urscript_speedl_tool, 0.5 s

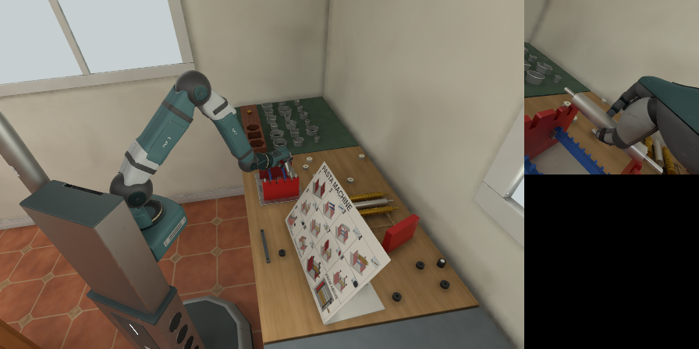R 53 729 994, 34 84 42, 79 -50 36, 12, tips 15 27 124, 15 64 125, 6 45 63. Base. Camera 865, -5 62 78, 100 8 0

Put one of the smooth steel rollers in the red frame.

speedl(in_tool([-0.008, -0.008, 0.011, -0.11, -0.04, -0.10]), a=5)
rq_move(255)
set_thumb([0.000, 0.000, 0.000])
set_index([0.000, 0.000, 0.000])
set_middle([0.000, 0.000, 0.000])
set_base([0.000, 0.000, 0.000])
